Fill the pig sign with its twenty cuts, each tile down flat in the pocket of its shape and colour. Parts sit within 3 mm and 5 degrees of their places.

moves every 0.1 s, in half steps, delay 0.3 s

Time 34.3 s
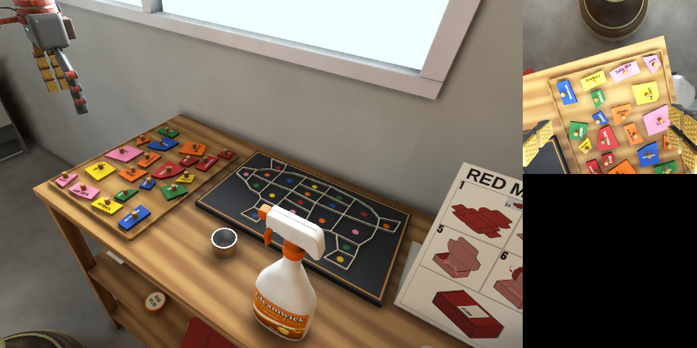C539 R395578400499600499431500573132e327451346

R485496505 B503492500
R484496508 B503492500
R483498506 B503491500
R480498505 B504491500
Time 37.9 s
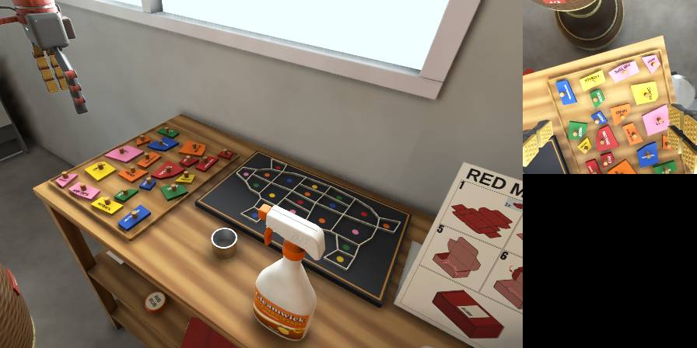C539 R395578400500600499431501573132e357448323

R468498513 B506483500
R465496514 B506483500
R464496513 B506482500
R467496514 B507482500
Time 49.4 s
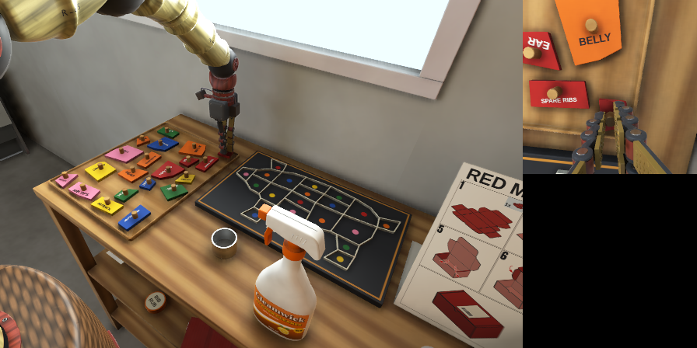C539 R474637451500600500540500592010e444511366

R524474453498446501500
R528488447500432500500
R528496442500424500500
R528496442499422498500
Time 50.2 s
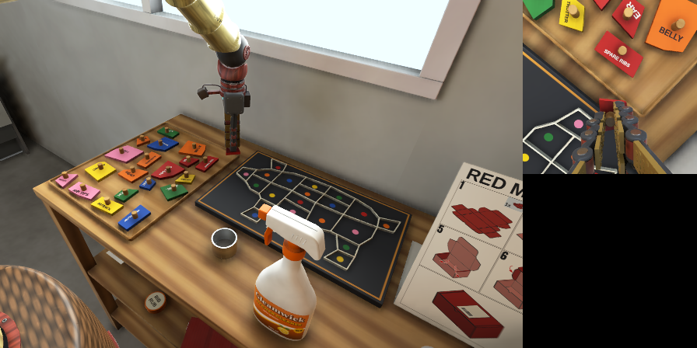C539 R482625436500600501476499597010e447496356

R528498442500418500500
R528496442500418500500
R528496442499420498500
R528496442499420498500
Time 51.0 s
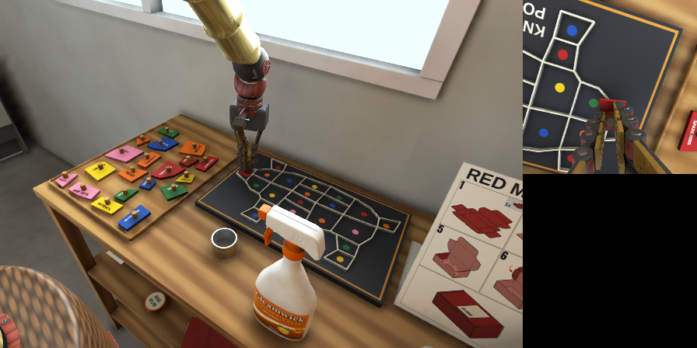C539 R494626413500600501401500516010e453488344

R528496442500420500500
R526498443499422498500
R525502450499432498500
R521508459499446498500
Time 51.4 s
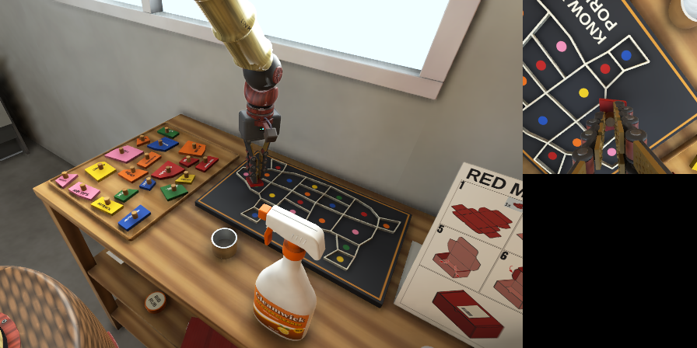C539 R501626402500600500409500460010e456485338

R515518471498466501500
R508524481500482500500
R502524490
R499518494499498498500
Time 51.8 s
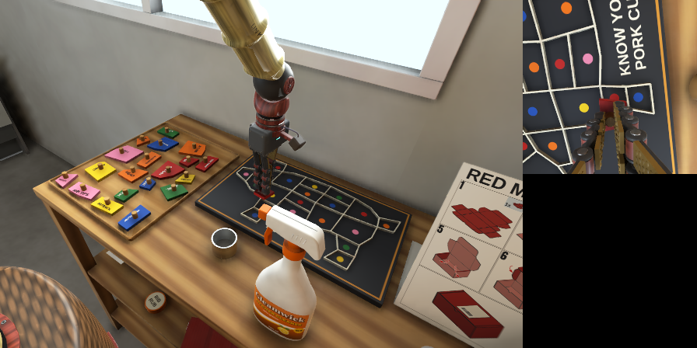C539 R506627392500600500438500421010e459483334

R498508496
hold
hold
hold
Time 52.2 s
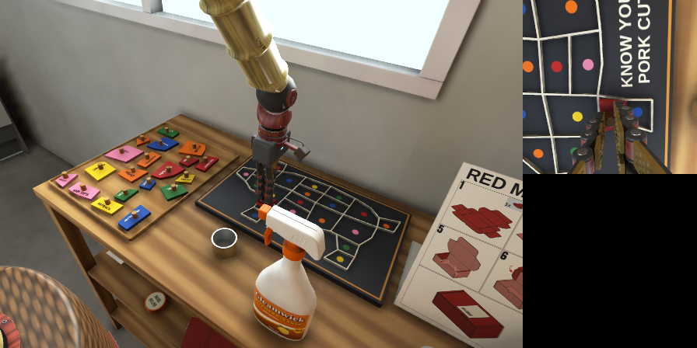C539 R507632390500600500445500417010e461486334

R499498498
R498502501503504501500
R498506501503506501500
R498508501500506500500
R498508501500506500500
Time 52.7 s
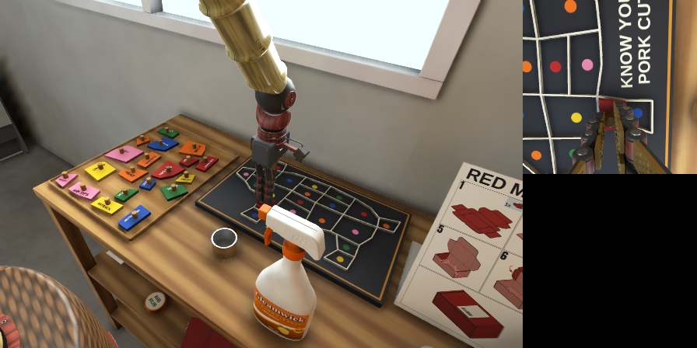C539 R507632390500600499445500417010e461486335

R498508501
R499508498
R498508496
R498508496
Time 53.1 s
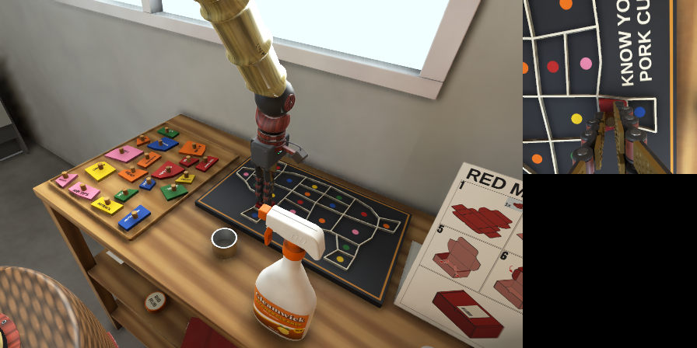C539 R507635391500600500441500419010e462488336

hold
hold
R501500497500500500524
hold
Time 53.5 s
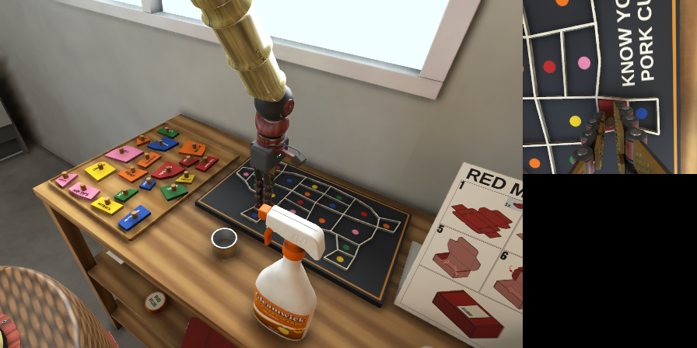C539 R506637391500600500441500419010e462489336

R501498497
hold
R498496496
R498494496
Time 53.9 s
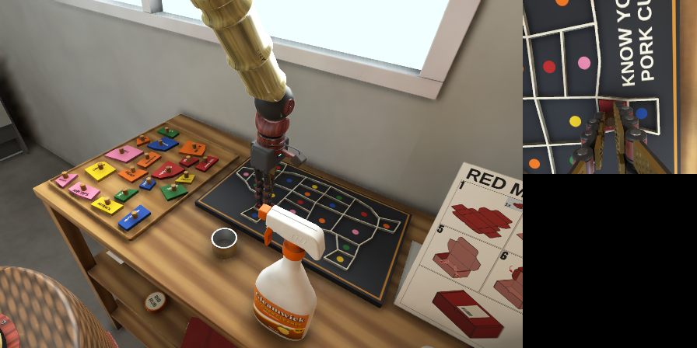C539 R507637391500600500441500419010e463489337

R498484496
R499476498
R496468502
R490466507
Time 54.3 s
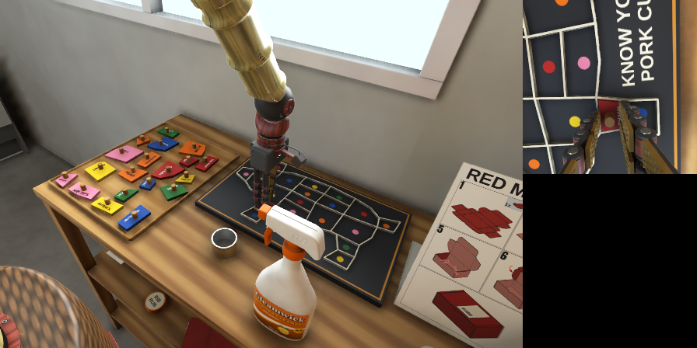C539 R506637391500600500441500419029e462489336

R475472523
R460480541500502500500
R440490559500504500500
R427494574500506500500
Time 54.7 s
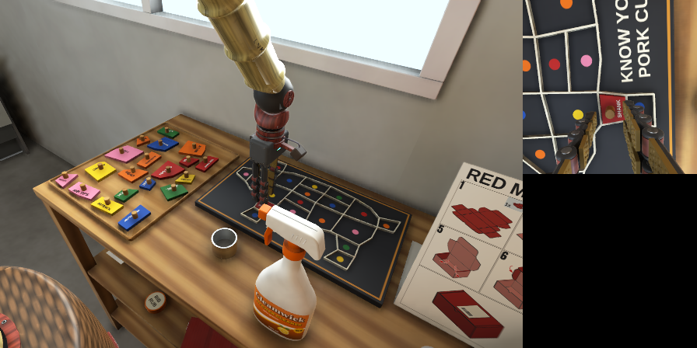C539 R506632392500600500441500419034e460486335

R420496580500508500500
R420496580501508502500
R420498578503506501500
R420498580503506501500
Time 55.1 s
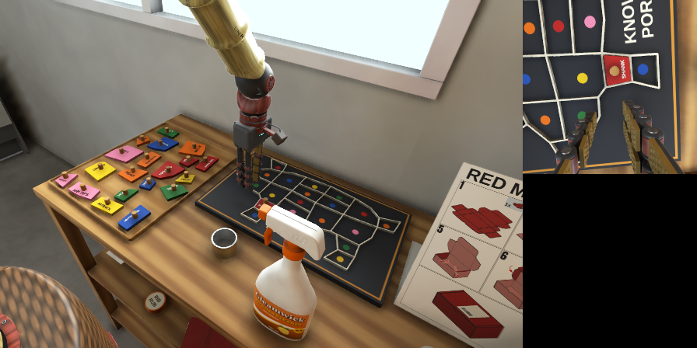C539 R494630404500600500439500421034e454486341

R419504580501508502500
R420508580501508502500
R429514569503506501500
R441514559503504501500
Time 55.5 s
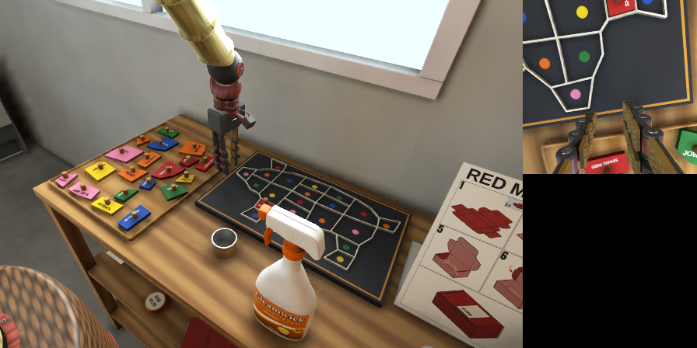C539 R477630421500600500435500424034e445490350

R459510539
R475506523503502501500
R488502508
hold
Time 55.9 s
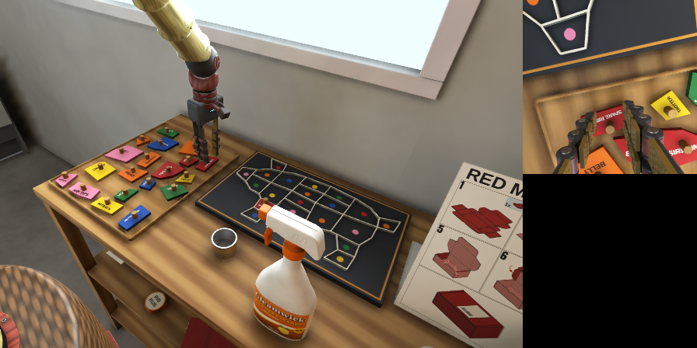C539 R462633436500600499431500427034e437496358

R500496496500500500500
hold
hold
R502518495500500500466
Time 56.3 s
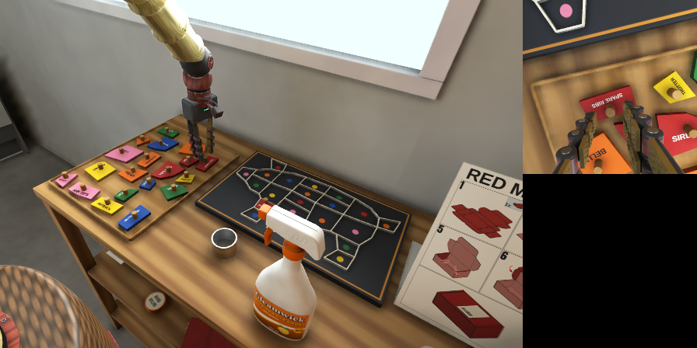C539 R459634440500600500431500428034e436498360

R504536494
R503532492
hold
hold
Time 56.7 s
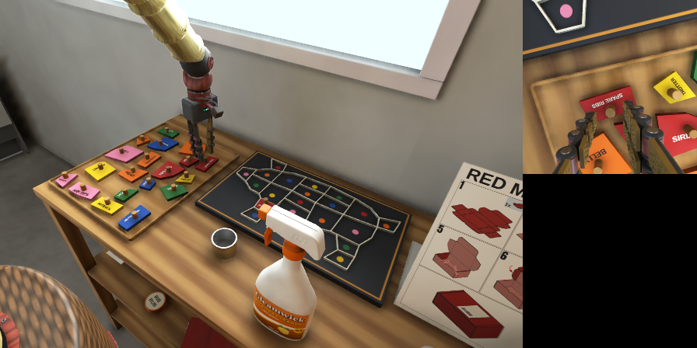C539 R459635440500600500431500428034e436499361

R498494496
hold
hold
hold
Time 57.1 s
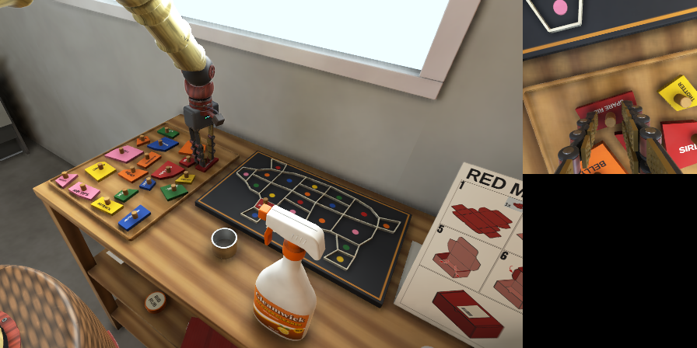C539 R459640439500600500431500428028e436502362

hold
R500484496
R500470496
R508450494500502500500
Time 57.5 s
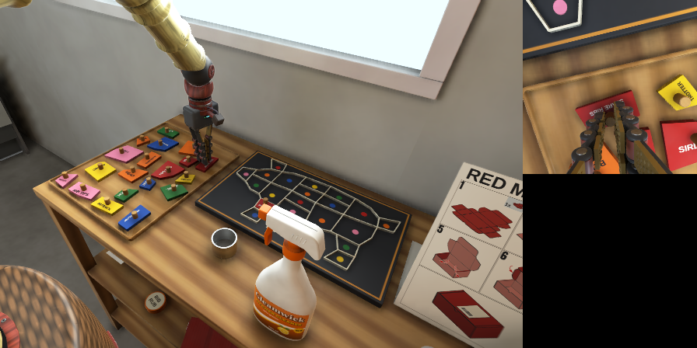C539 R459640439500600500431500428011e436502362

R520442486500506500500
R540444472500518500500
R561456460501534502500
R583474450501552502500
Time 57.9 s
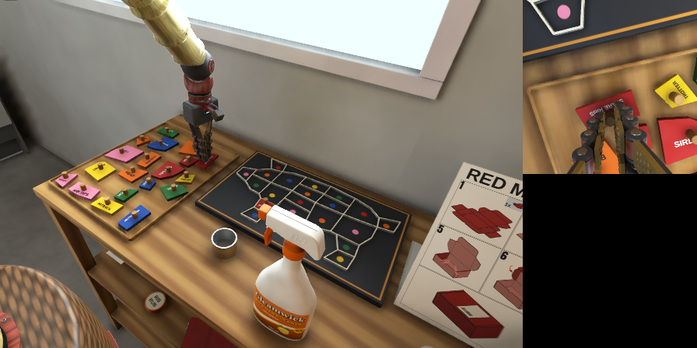C539 R460635439500600500430500428010e436499360

R596490441498564501500
R603498438498572501500
R602496439499576498500
R601494437499576498500
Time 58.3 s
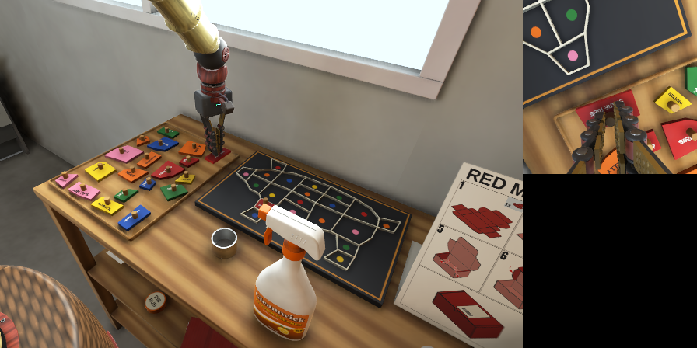C539 R472626432500600501416500446010e442492354

R601494437499576498500
R603496436500576500500
R603498438500576500500
R603498438499576498500
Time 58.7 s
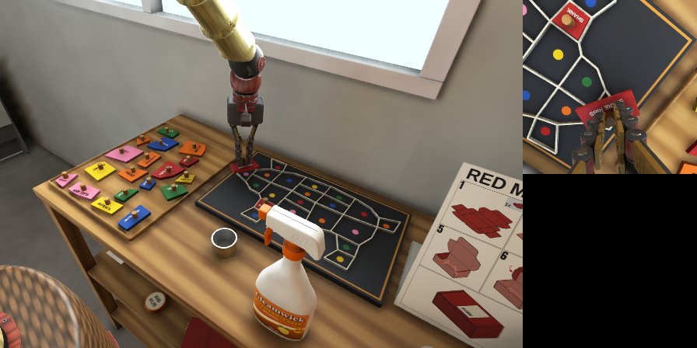C539 R493626420500600500400500497010e453491348

R600496440499574498500
R587502446499564498500
R573508452500552500500
R551518467501532497500
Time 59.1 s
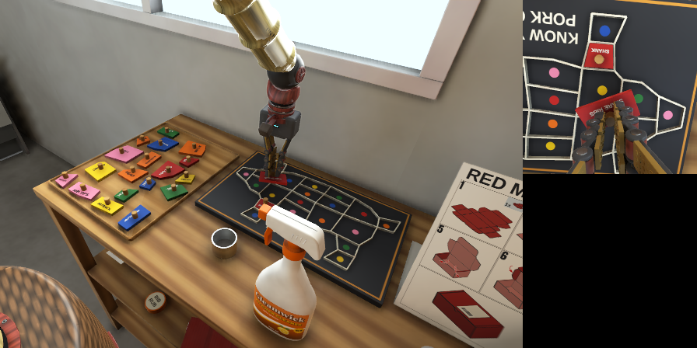C539 R515626408499600500413499550010e464493341

R532526478501518497500
R513528490
R503520496
R497510499
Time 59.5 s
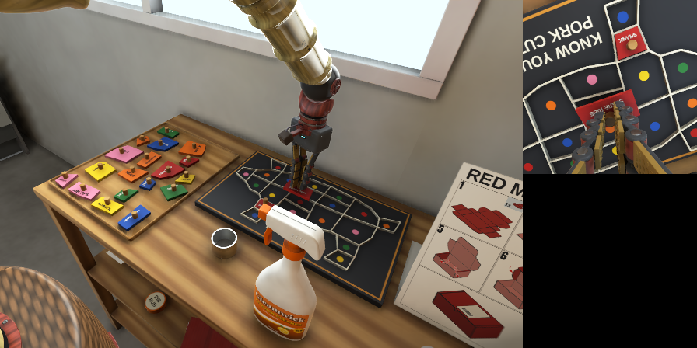C539 R531629399499600500438499579010e473496337

hold
hold
hold
hold
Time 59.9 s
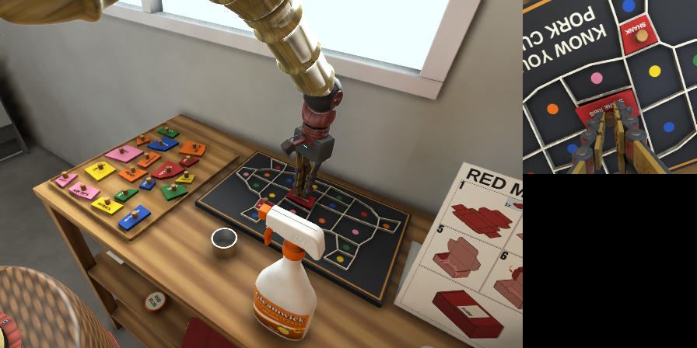C539 R533634398500600500441500580010e474499338

R499500498500504500500
R499504498500506500500
R499508498
R498508496500502500500
R498508496
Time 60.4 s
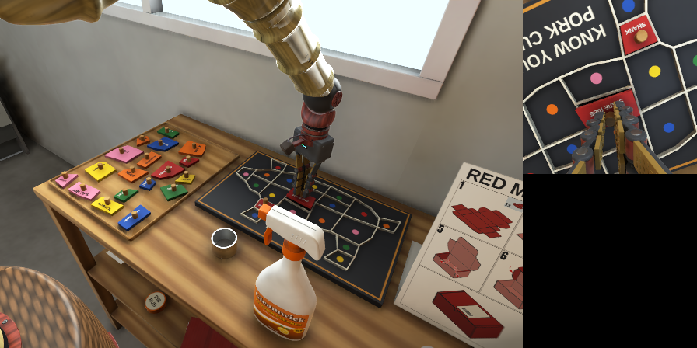C539 R533634398500600500441500581010e474499338

R498508496
hold
R500500496
hold
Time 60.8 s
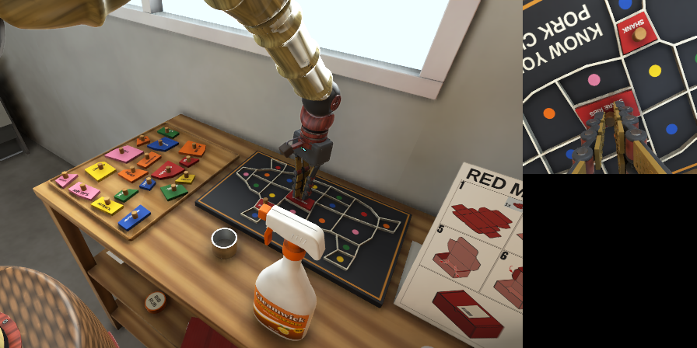C539 R532636398500600500443500582010e475501339

hold
R501496497
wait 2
R498496496
hold
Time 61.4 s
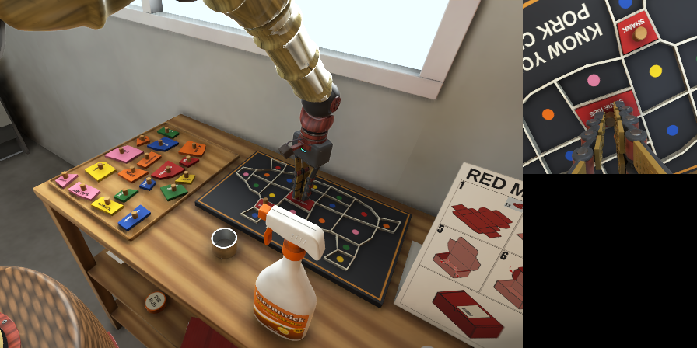C539 R532637398500600500443500582010e475501339

R498498496500500500524
hold
hold
hold
hold
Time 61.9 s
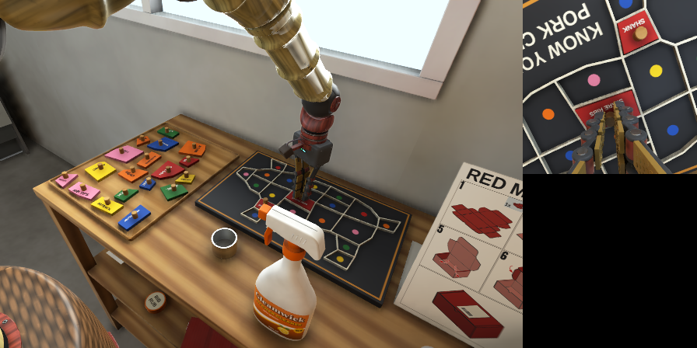C539 R532637398500600500443500582010e475501339

R501498497
hold
hold
hold
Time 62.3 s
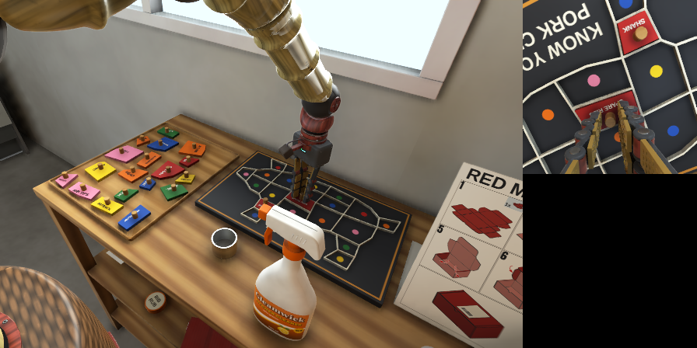C539 R532637398500600500443500582025e475501339

hold
R498494496
hold
R499492498
R499486498
R497474499
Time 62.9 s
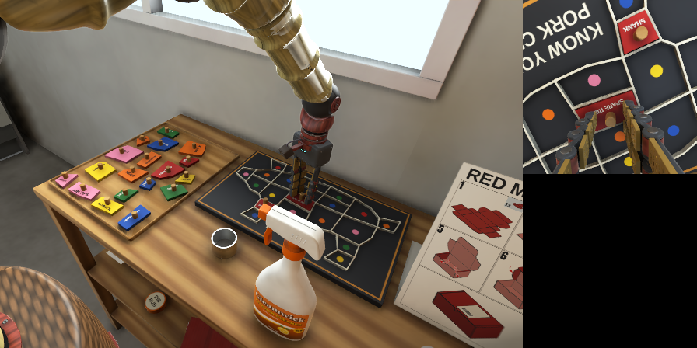C539 R532637398500600500443500582034e475501339

R493466499
R478464501
R455472508
R428482516
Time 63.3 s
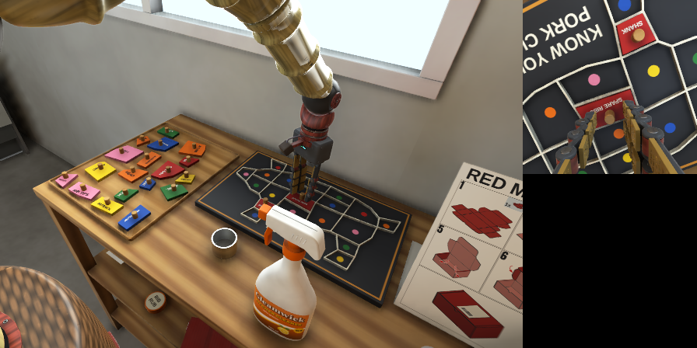C539 R532634398500600500443500582034e474500338

R404490526
R388494529
R379496530501498502500
R377498529
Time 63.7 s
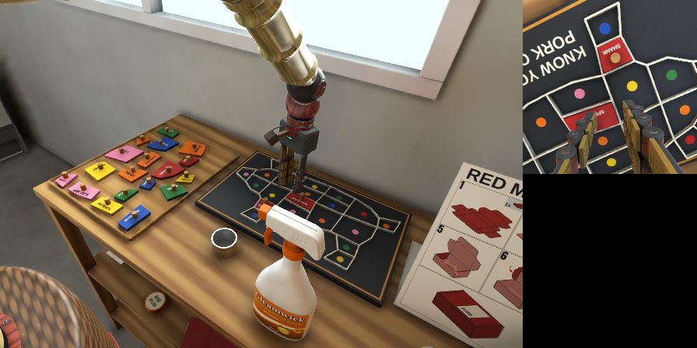C539 R521630401500600500443501582034e469494338

R378496531
R377498529
R378498531
R378500531501498502500
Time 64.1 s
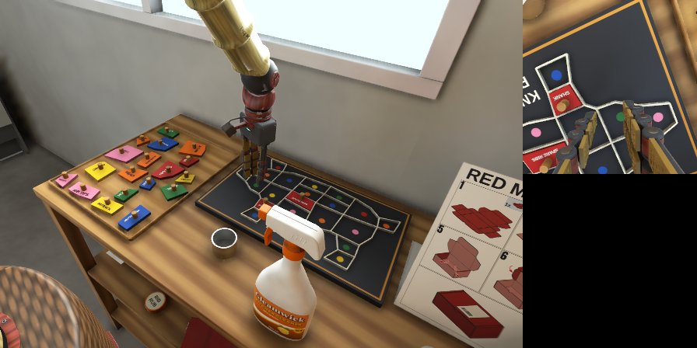C539 R496630407501600500442501582034e456489342

R379506530
R383510529
R397514524
R419512521
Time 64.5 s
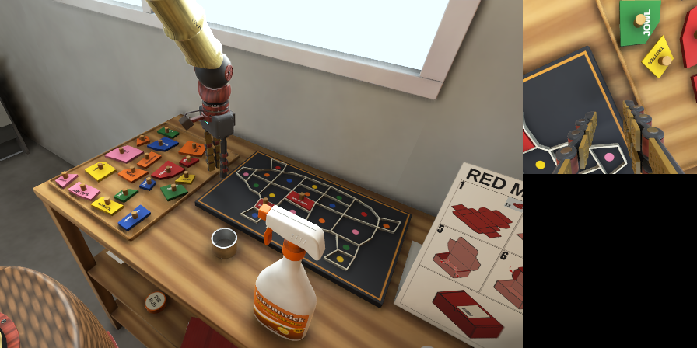C539 R470630414501600500442501581034e443486346

R446510512
R469506506
hold
hold
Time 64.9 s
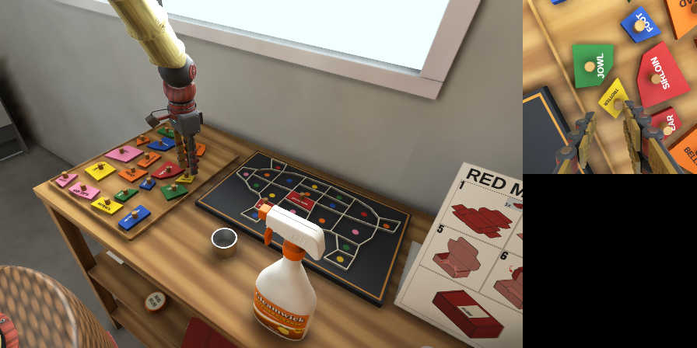C539 R450633419501600500442501581034e432486350

R501496497
hold
R499504498500498500466
R500524496
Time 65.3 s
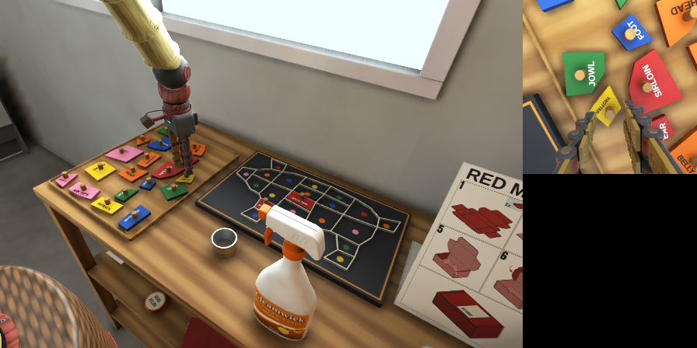C539 R448634420500600500442500581034e430487351

R499534494
R500522496
R501502497
hold
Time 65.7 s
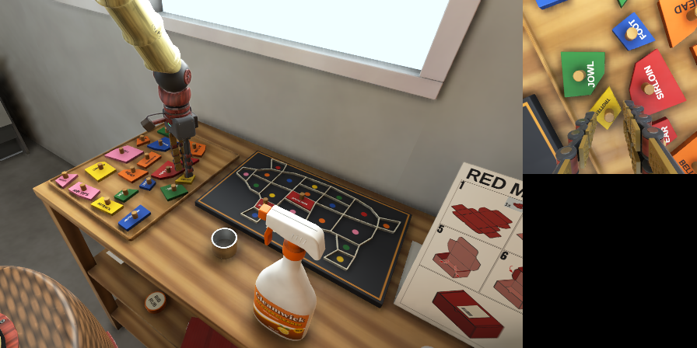C539 R448638419500600499441501581034e430489352

hold
hold
hold
hold
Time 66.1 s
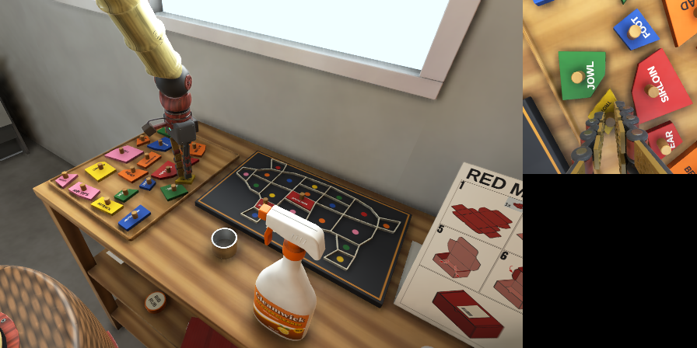C539 R448640419500600500441500581011e431490353

R499484498
R500468496
R509450491
R522442481500502500500
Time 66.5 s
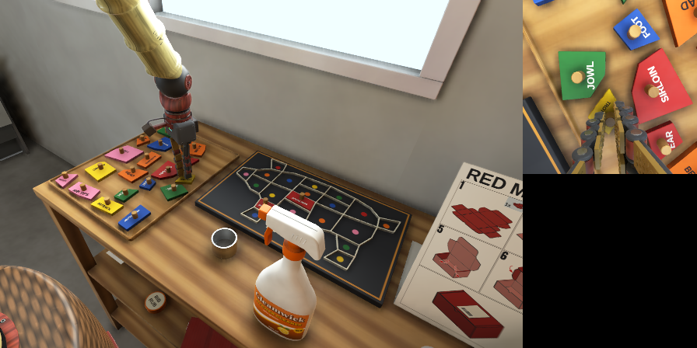C539 R448640419500600500441500581010e431490353

R545444468500506500500
R567456451500508500500
R590474438500512500500
R605490426498514501500
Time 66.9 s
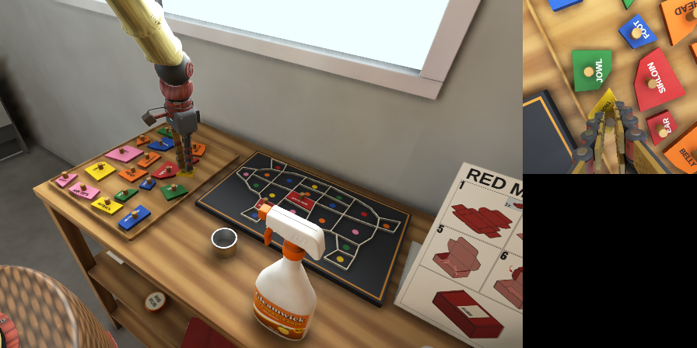C539 R451630417500600500442500581010e431485349

R609498422498516501500
R611498421499518498500
R611496421499518498500
R611496421499516498500
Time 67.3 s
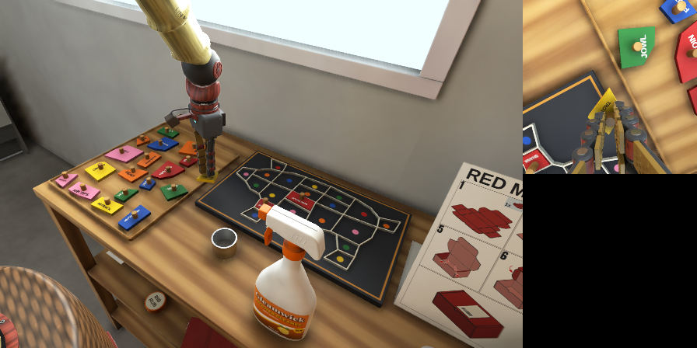C539 R470626404499600500449499586010e439480340

R611496421499516498500
R611496421498518496500
R611496421498518496500
R612496423499518498500
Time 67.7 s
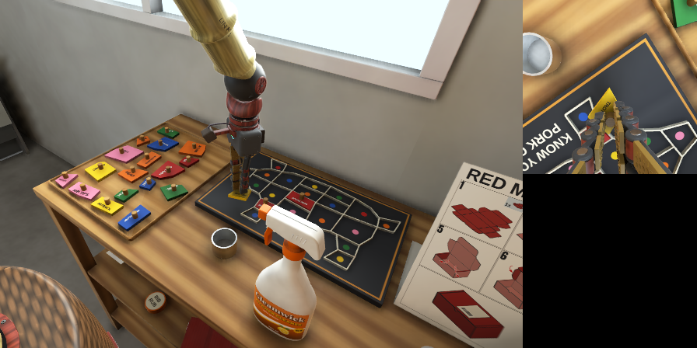C539 R493626389499600501460499592010e451479332

R614496422499518498500
R613498420499516498500
R611498421499516498500
R607498423499516498500
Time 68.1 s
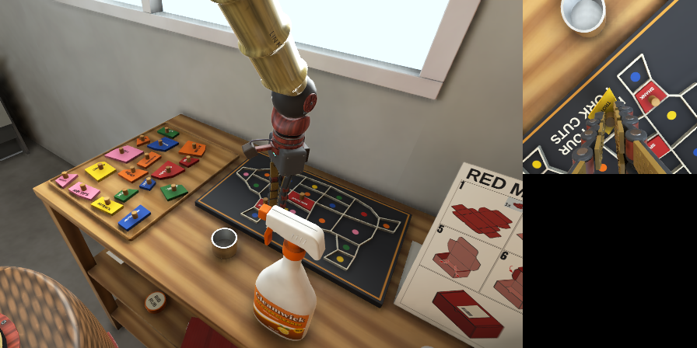C539 R517626373499600501473499596010e463480324

R598502432499514498500
R581508442499512498500
R556520460499508498500
R534528478498504496500
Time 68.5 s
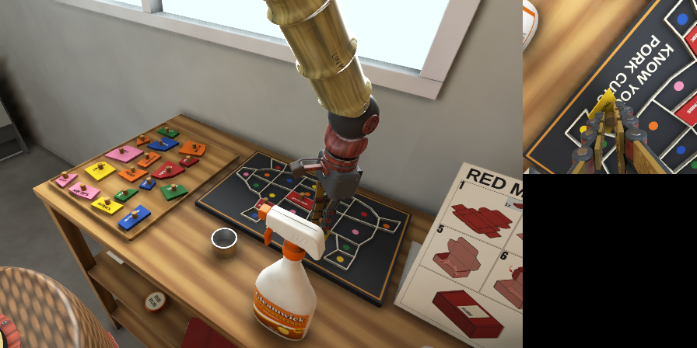C539 R540626358499600501484499599010e475484316

R513528490
R502520499499500498500
R496508502
hold
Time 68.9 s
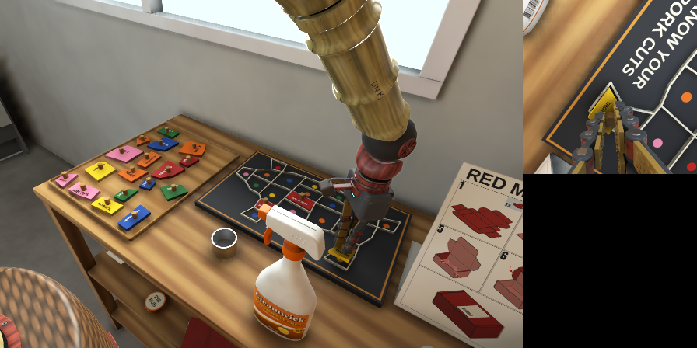C539 R551631350500600500489500599010e483489312

hold
hold
R497498499
hold
R496498502
